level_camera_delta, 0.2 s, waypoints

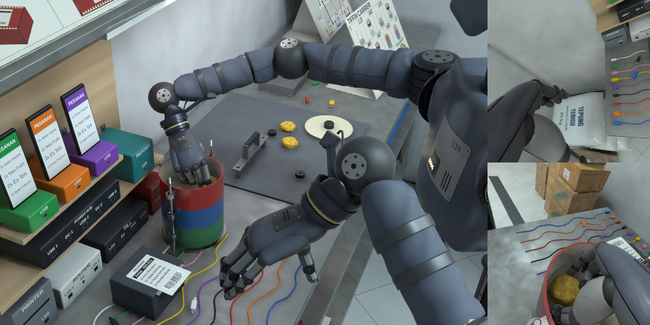R -70 828 1137, 33 94 8, 24 0 -97, 29, tips 16 16 124, 15 77 126, 6 43 69, -10 41 62, -21 39 56. L 49 598 597, 0 100 0, 100 0 9, 96, tips 15 12 123, 21 -106 124, 4 -106 125, -13 -107 122, -28 -104 102. Base. Camera 973, 1 56 83, 100 -2 0

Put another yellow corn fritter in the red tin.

R500500500500500500508t500494500i500507500m500500502r500500502l500500502 L500500500
